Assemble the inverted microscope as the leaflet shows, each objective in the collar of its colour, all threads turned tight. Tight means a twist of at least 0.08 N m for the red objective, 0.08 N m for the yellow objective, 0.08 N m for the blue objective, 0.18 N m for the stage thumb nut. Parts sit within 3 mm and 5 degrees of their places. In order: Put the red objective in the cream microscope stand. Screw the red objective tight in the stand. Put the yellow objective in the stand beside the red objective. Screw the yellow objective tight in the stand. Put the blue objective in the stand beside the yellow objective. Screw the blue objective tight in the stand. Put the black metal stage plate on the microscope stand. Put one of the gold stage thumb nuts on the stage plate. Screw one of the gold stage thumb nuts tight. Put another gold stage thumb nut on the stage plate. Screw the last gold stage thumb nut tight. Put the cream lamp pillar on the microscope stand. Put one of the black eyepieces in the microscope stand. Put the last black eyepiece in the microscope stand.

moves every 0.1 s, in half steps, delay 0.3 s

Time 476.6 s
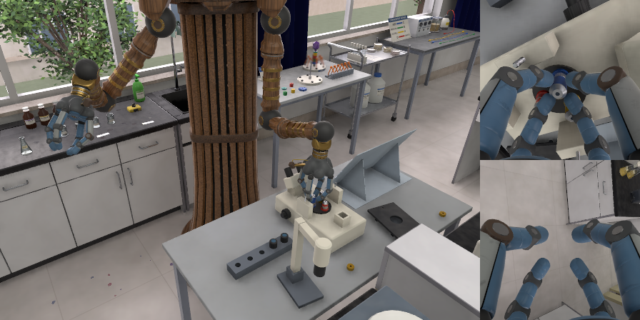C531 R354647523482571432402490516050t500465679i535500679m500535679r465500679e343658653 L574728560495600492419500558028t500524679i526500679m500477679r478500679e536687657

L500500502t500495500i495500500r505500500
L500502502500500500500t500495500m500505500r505500500
Lt500501500i495500500m500501500r501500500
Lt500497498i496500498m500505498r506500497
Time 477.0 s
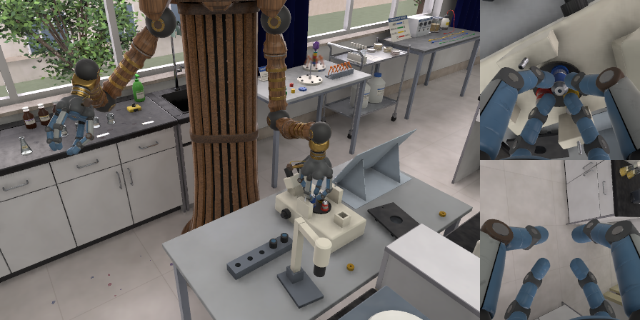C531 R354647523482571432402490516050t500465679i535500679m500535679r465500679e343658653 L574727560500600500419500558022t500520679i522500679m500479679r480500679e545687655

L502502502t500493496i491501495m500510494r511501494
L502502502500504500500t500490494i488500492m500514492r515501491
L502502502500522500500t500491495m500512493r514501492
L502500502500544500500t500493496i491500495m500509495r511500494
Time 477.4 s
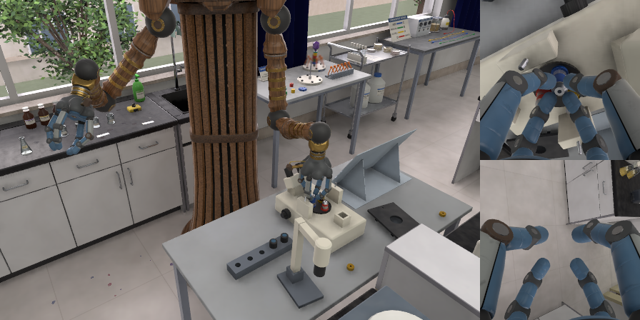C531 R354647523482571432402490516050t500465679i535500679m500535679r465500679e343658653 L574727560500600500419500558019t500519679i520500679m500480679r481499679e545687655

L502500502500568500500t500496498i495501497m501505497r507500496
L502504502500588502500i497501499
L502506502500596502500
L500506502500596500500e508500502
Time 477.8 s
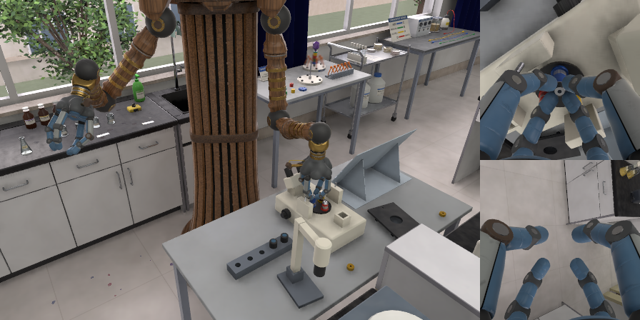C531 R354647523482571432402490516050t500465679i535500679m500535679r465500679e343658653 L574726560501600500430500571013t500517677i517499677m499483677r484500678e545687655

L500506502500596500500
L500506502500602500500
L500504502500598500500i498502499r503499499
L500504504502596500500
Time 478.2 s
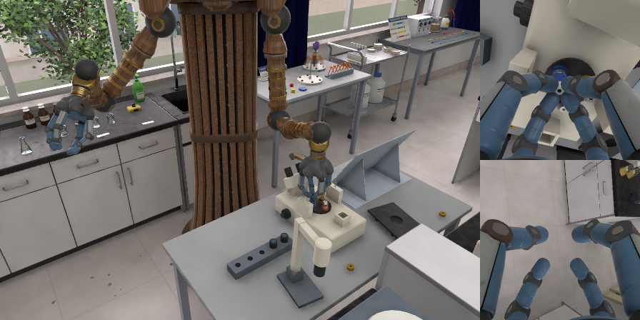C531 R354648523482571432402490516050t500465679i535500679m500535679r465500679e343658653 L574726560500600500497500600011t500516677i516499676m499484676r485500677e546687656

L500506504502596500500
L502506504500596500500
L502504504500596500500r504499498
L500504504500596500500m502502499e516498503
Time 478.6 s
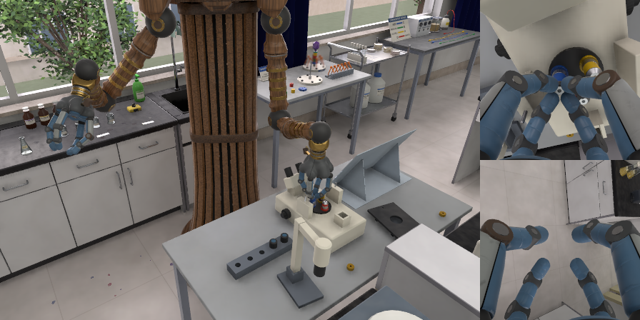C531 R354648523482571432402490516050t500465679i535500679m500535679r465500679e343658653 L574726560500600500566500575011t500516677i516500676m499484676r485500677e547687656

L500506504502596500500
L502506504502600500500
L502504504500600502500m501502500e514500503
L502504504500602502500
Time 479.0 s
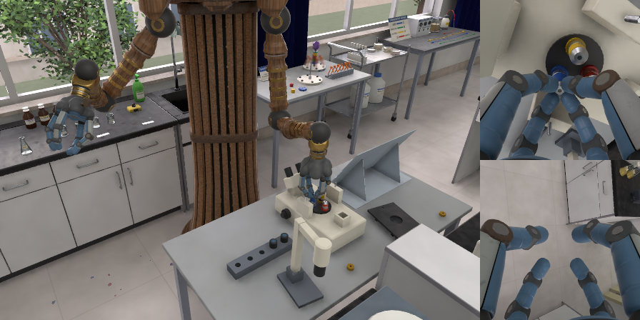C531 R354648523482571432402490516050t500465679i535500679m500535679r465500679e343658653 L574726560501600500599499514011t500516677i516500676m500485676r485500677e549687656

L502504504500604500500
L502506504500590500500t500499500i499500500m500501500r502500500e560490512
L504506504500566500500t500501500i500499500m500499500r499500500e577486515
L504504504500524500500i501500500m500498500
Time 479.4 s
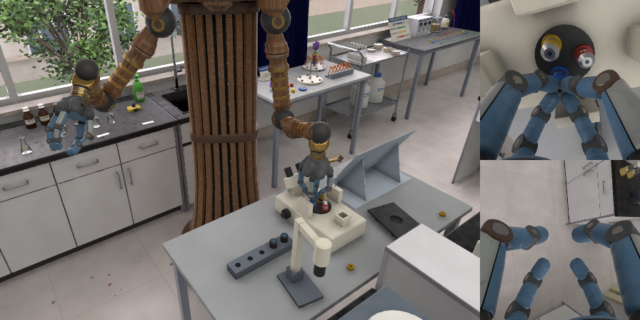C531 R354648523482571432402490516050t500465679i535500679m500535679r465500679e343658653 L573726560500600500581500442011t500516677i516500676m500485676r485500677e554686658

L504504504500478502500t500502500i502500500m500497500r498499500
L502502502500438502500
L502500502500412500500i502500500r499500500
L502500504500400500500t500501500i500501500m500499500
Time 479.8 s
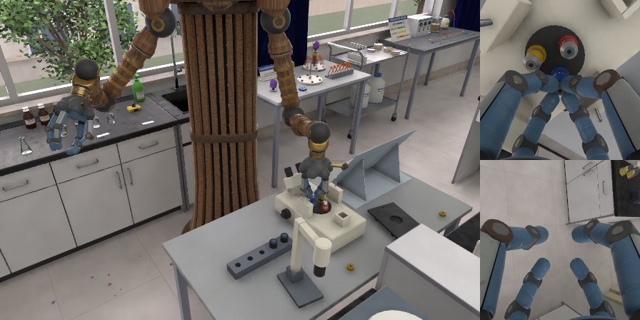C531 R354647523482571432402490516050t500465679i535500679m500535679r465500679e343658653 L574726560501600500557500418013t500517677i517500676m499484676r484500677e561685659

L500500504500398500500i499500500
L502500504500400498500m500501500r500501500
L504500504500402498500
L502500502500404500500
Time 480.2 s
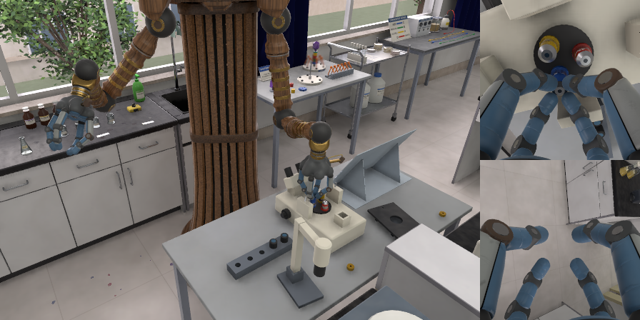C531 R354648523482571432402490516050t500465679i535500679m500535679r465500679e343658653 L574726560499600500596501470017t500518677i518501676m500482676r482499677e549687656

L502500502500404500500
L502500502500406500500
L502500502500406500500
L502500502500406500500
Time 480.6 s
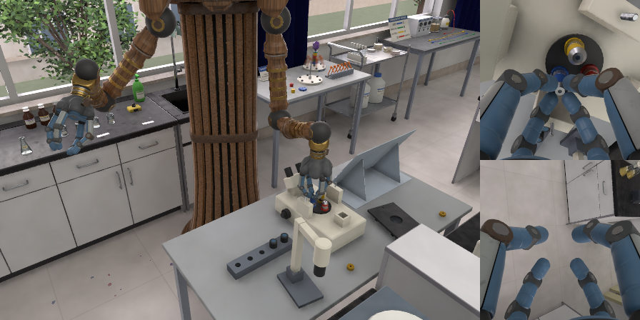C531 R354647523482571432402490516050t500465679i535500679m500535679r465500679e343658653 L574726560500600500594500535016t500519677i517500676m500482677r482500677e547687656

L502500502500406500500
L500500502500406500500m500500499
L502500502500406500500
L502500502498406500500
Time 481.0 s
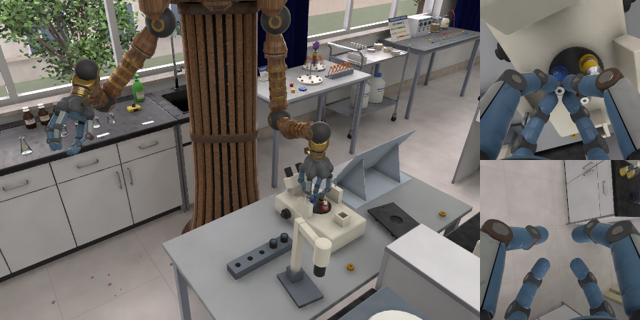C531 R354647523482571432402490516050t500465679i535500679m500535679r465500679e343658653 L574726560501600500539500592016t500519677i517500676m500482677r482500677e546687655

L502500502498406500500
L502500504498406502500m500500501
L502500504500406502500
L502500502500406500500
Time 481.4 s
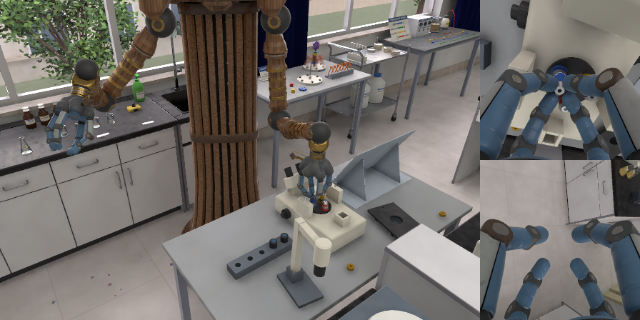C531 R354647523482571432402490516050t500465679i535500679m500535679r465500679e343658653 L574726560501600500478500597016t500519677i517500676m500483676r482500677e545687655

L502500502500406500500
L502500502500406500500
L502500502500406500500
L502500502498406500500
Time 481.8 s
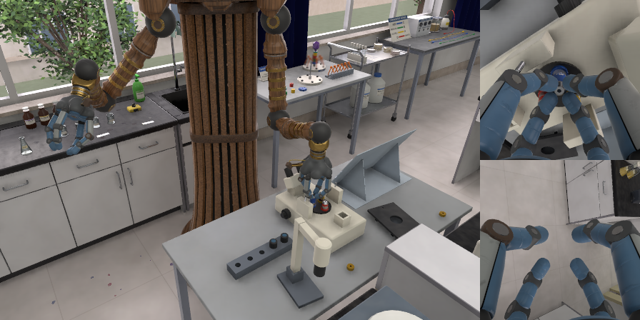C531 R354647523482571432402490516050t500465679i535500679m500535679r465500679e343658653 L574726560500600500419500559017t500519677i517500676m500482677r482500677e545687655

L502500502498406500500
L502500502500406500500
L502500502500406500500
L502500502500406500500
